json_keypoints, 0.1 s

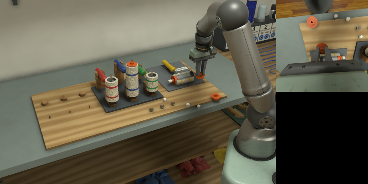R 323 -301 118, -1 -1 -100, 71 70 -1, 17. Base. Camera 144 996 825, 30 -79 -54, -94 -35 -1
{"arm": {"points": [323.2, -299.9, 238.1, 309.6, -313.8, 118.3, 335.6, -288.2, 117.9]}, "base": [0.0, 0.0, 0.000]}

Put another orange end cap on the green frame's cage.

{"arm": {"points": [361.6, -275.5, 260.5, 350.6, -286.6, 140.6, 371.7, -265.8, 140.4]}}
